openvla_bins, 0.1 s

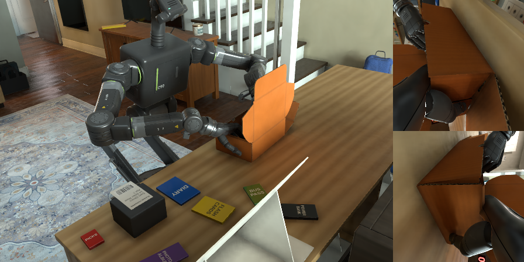R 162 70 1303, 63 78 -1, 61 -48 63, 4, tips 17 35 123, 21 54 123, 4 55 124, -12 56 121, -28 57 109. L 296 -21 1465, 61 79 -7, 60 -41 69, 0, tips 13 -37 124, 24 -48 125, 7 -49 124, -10 -43 56, -22 -42 51. Base. Camera 728, -6 -88 -48

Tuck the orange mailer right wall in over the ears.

128 128 128 128 128 128 0 128 128 128 128 128 128 128 128 128 128 128 128 128 128 128 128 128 128 128 128 128 0 128 128 128 128 128 128 128 128 128 128 128 128 128 128 128 128 128 128
